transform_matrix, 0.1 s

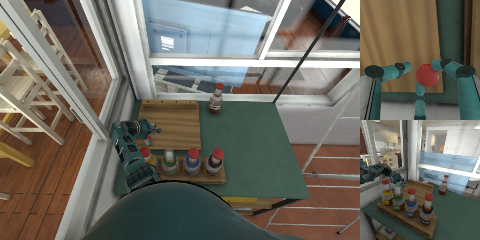R 572 89 77, 16 -18 -97, -63 73 -24, 44, tips 0 -27 151, 28 16 152, -28 16 152. Base. Head -8 55. Camera 102 -10 880, 57 -8 -82, -14 -99 0
matrix: -0.758 -0.634 0.157 0.572 -0.653 0.735 -0.185 0.089 0.002 -0.242 -0.970 0.077; gripper: 0.044; thumb: 0.000 -0.027 0.151; index: 0.028 0.016 0.152; middle: -0.028 0.016 0.152
base: 0.000 0.000 0.000
head: -0.140 0.961

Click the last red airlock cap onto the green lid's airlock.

matrix: -0.752 -0.640 0.158 0.564 -0.659 0.729 -0.183 0.086 0.002 -0.242 -0.970 0.127; gripper: 0.030; index: 0.020 0.012 0.150; middle: -0.021 0.012 0.149
head: -0.137 0.961
